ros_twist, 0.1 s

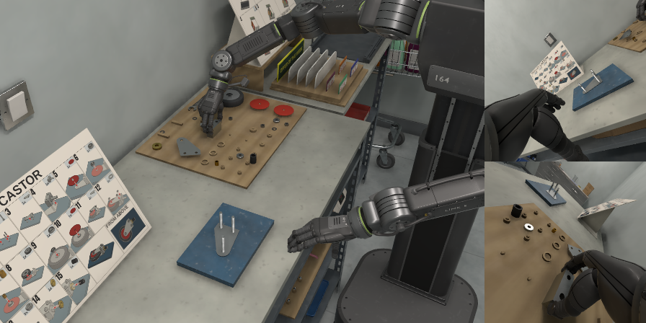R 206 -685 36, 0 0 -100, 100 7 0, 51, tips 13 6 105, 19 69 105, 5 69 105, -8 33 49, -18 33 44. L 588 -168 120, 12 -27 -96, -41 87 -29, 81, tips 13 10 103, 18 -89 104, 3 -90 105, -11 -90 102, -24 -88 86. Base. Camera 1316 101 938, -68 -41 -61, -52 85 0

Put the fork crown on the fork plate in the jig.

right_twist: {linear: {x: 0.003, y: 0.008, z: 0.065}, angular: {x: 0.00, y: 0.00, z: 0.00}}
right_gripper: {position: 0.036}
right_thumb: {thumb_x: 0.000, thumb_y: 0.000, thumb_z: 0.000}
right_index: {index_x: 0.000, index_y: 0.000, index_z: 0.000}
right_middle: {middle_x: 0.000, middle_y: 0.000, middle_z: 0.000}
right_ring: {ring_x: 0.001, ring_y: 0.009, ring_z: -0.023}
right_little: {little_x: -0.003, little_y: 0.010, little_z: -0.012}
left_twist: {linear: {x: 0.000, y: 0.000, z: 0.000}, angular: {x: 0.00, y: 0.00, z: 0.00}}
left_gripper: {position: 0.081}
left_thumb: {thumb_x: 0.000, thumb_y: 0.000, thumb_z: 0.000}
left_index: {index_x: 0.000, index_y: 0.000, index_z: 0.000}
left_middle: {middle_x: 0.000, middle_y: 0.000, middle_z: 0.000}
left_ring: {ring_x: 0.000, ring_y: 0.000, ring_z: 0.000}
left_little: {little_x: 0.000, little_y: 0.000, little_z: 0.000}
cmd_vel: {linear: {x: 0.000, y: 0.000}, angular: {z: 0.00}}
